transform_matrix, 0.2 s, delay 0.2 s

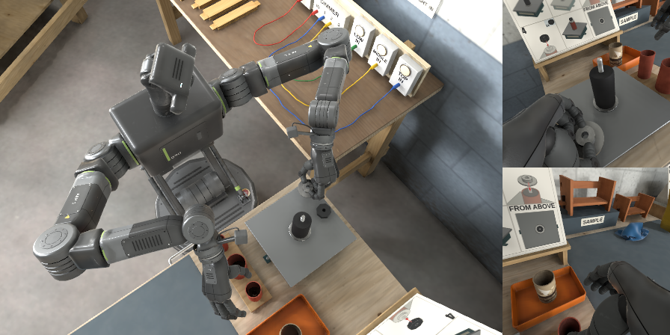R 587 -99 164, 37 34 -86, 69 -72 1, 73, tips 15 2 124, 21 91 126, 3 90 126, -13 92 122, -28 93 108. L 448 206 114, -5 -40 -91, -99 16 -1, 13, tips 18 -28 106, 17 -66 108, 7 -45 63, -10 -43 56, -22 -42 51. Base. Camera 717 -112 1099, -38 21 -90, 57 82 -5
right matrix: 0.620 0.694 0.367 0.587 0.603 -0.720 0.344 -0.099 0.503 0.008 -0.864 0.164; gripper: 0.073; thumb: 0.015 0.002 0.124; index: 0.021 0.091 0.126; middle: 0.003 0.090 0.126; ring: -0.013 0.092 0.122; little: -0.028 0.093 0.108
left matrix: -0.149 -0.988 -0.050 0.448 -0.902 0.156 -0.403 0.206 0.406 -0.015 -0.914 0.114; gripper: 0.013; thumb: 0.018 -0.028 0.106; index: 0.017 -0.066 0.108; middle: 0.007 -0.045 0.063; ring: -0.010 -0.043 0.056; little: -0.022 -0.042 0.051
base: 0.000 0.000 0.000

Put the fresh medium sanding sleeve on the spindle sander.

right matrix: 0.608 0.722 0.330 0.497 0.635 -0.692 0.344 -0.099 0.477 0.000 -0.879 0.162; middle: 0.004 0.091 0.126; ring: -0.013 0.091 0.122
left matrix: -0.148 -0.988 -0.050 0.448 -0.902 0.156 -0.403 0.206 0.406 -0.015 -0.914 0.114; gripper: 0.000; thumb: 0.018 -0.038 0.102; index: 0.019 -0.056 0.104; little: -0.021 -0.041 0.051
